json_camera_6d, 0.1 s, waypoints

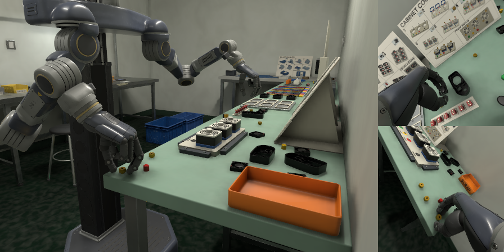R -157 95 614, 0 97 26, 100 0 3, 23, tips 15 28 124, 24 66 126, 6 66 125, -10 40 66, -22 39 59. L 274 -149 1212, 0 97 26, -88 -12 46, 23, tips 15 -28 124, 24 -66 126, 6 -66 126, -10 -40 66, -21 -39 59. Base. Camera 267, 0 -97 -26
{"right": {"position": [-0.157, 0.095, 0.614], "rotation": [-0.031, -0.261, 0.965, 0.999, -0.004, 0.032], "gripper": 0.023, "thumb": [0.015, 0.028, 0.124], "index": [0.024, 0.066, 0.126], "middle": [0.006, 0.066, 0.125], "ring": [-0.010, 0.040, 0.066], "little": [-0.022, 0.039, 0.059]}, "left": {"position": [0.274, -0.149, 1.212], "rotation": [-0.472, 0.230, -0.851, -0.882, -0.123, 0.455], "gripper": 0.023, "thumb": [0.015, -0.028, 0.124], "index": [0.024, -0.066, 0.126], "middle": [0.006, -0.066, 0.126], "ring": [-0.010, -0.040, 0.066], "little": [-0.021, -0.039, 0.059]}, "base": [0.000, 0.000, 0.000]}

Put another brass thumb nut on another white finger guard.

{"right": {"position": [-0.157, 0.096, 0.614], "rotation": [-0.036, -0.257, 0.966, 0.999, -0.003, 0.036], "gripper": 0.023, "thumb": [0.015, 0.028, 0.124], "index": [0.024, 0.066, 0.125], "middle": [0.006, 0.066, 0.125], "ring": [-0.010, 0.040, 0.066], "little": [-0.021, 0.039, 0.060]}, "left": {"position": [0.274, -0.150, 1.212], "rotation": [-0.461, 0.231, -0.857, -0.887, -0.116, 0.446], "gripper": 0.023, "thumb": [0.017, -0.029, 0.124], "index": [0.024, -0.066, 0.126], "middle": [0.006, -0.066, 0.126], "ring": [-0.010, -0.040, 0.066], "little": [-0.021, -0.039, 0.060]}, "base": [0.000, 0.000, 0.000]}
